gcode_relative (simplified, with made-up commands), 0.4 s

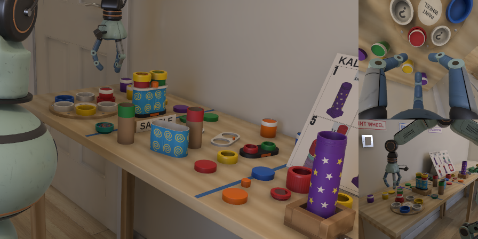R 497 363 122, 0 1 -100, 7 100 1, 51, tips 0 -34 147, 29 16 147, -29 17 147. Base. Camera -430 -920 451, 66 68 -30, 73 -68 6

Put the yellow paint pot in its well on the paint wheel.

G91 G1 X0.2 Y0.3 Z-0.5 A0.2 B-0.2 C0.0 S50.6
M100 (base) 68.0 50.7 0.0
